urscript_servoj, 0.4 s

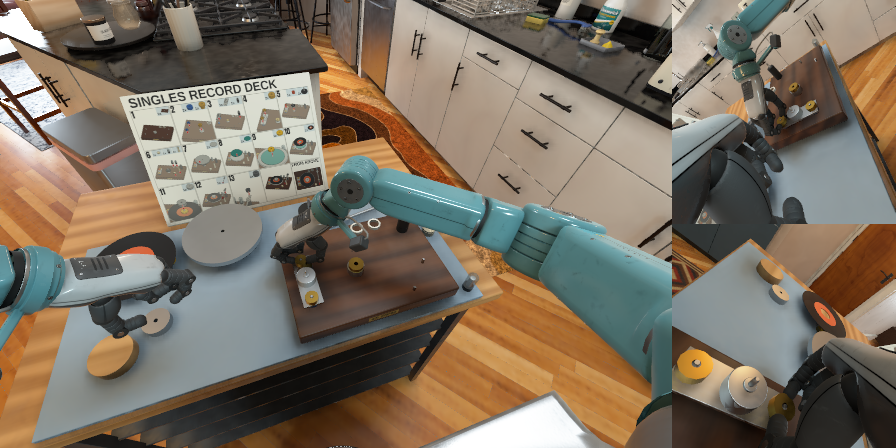R joints 59 30 -64 93 72 -61 -24, 487 -60 60, 0 -1 -100, 27 96 -1, 9, tips 18 30 106, 18 63 107, 6 43 68. L joints 51 55 -45 131 75 -72 -2, 387 151 173, 1 0 -100, -42 91 0, 19, tips 17 -23 106, 17 -70 108, 6 -44 74. Torso joints 308. Base. Head -18 49. Camera 142 -24 561, 63 -20 -75, -30 -95 0
servoj([1.0224, 0.5290, -1.1096, 1.6171, 1.2491, -1.0730, -0.4194]) # right
rq_move(231) # right
set_thumb([0.018, 0.030, 0.106]) # right
set_index([0.018, 0.063, 0.107]) # right
set_middle([0.006, 0.043, 0.068]) # right
servoj([0.8914, 0.9615, -0.7816, 2.2845, 1.3098, -1.2590, -0.0409]) # left
rq_move(205) # left
set_thumb([0.017, -0.023, 0.106]) # left
set_index([0.017, -0.070, 0.108]) # left
set_middle([0.006, -0.044, 0.074]) # left
set_torso([0.308])
set_base([0.000, 0.000, 0.0000])
set_head([-0.3098, 0.8477])

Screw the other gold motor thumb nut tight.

servoj([0.9045, 0.5407, -1.0495, 1.8040, 0.8230, -1.1104, 0.1862]) # right
rq_move(234) # right
set_thumb([0.018, 0.029, 0.106]) # right
set_index([0.018, 0.064, 0.107]) # right
servoj([0.8938, 0.9610, -0.7811, 2.2852, 1.3104, -1.2614, -0.0394]) # left
set_index([0.017, -0.071, 0.108]) # left
set_base([0.000, 0.000, -0.0001])
